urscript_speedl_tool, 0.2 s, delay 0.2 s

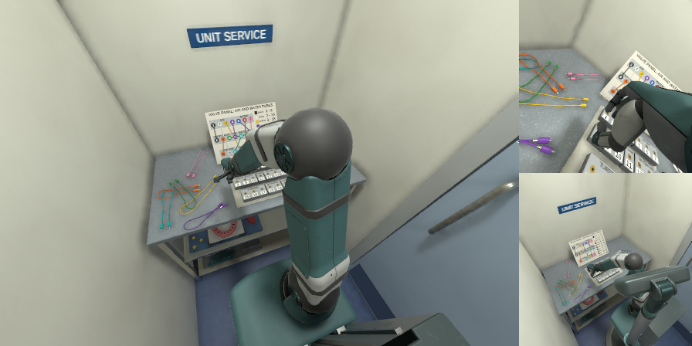R -146 582 521, -15 99 8, -39 -13 91, 13, tips 17 27 107, 17 66 108, 6 44 74. Base. Head -19 47. Camera 740, 0 73 68, 100 0 0

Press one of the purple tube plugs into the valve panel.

speedl(in_tool([0.060, -0.021, 0.209, 0.08, -0.71, -1.18]), a=5)
rq_move(225)
set_thumb([0.000, 0.006, -0.001])
set_index([0.001, -0.005, 0.001])
set_middle([0.000, 0.000, 0.000])
set_base([0.000, 0.000, 0.00])
set_head([0.00, 0.00])
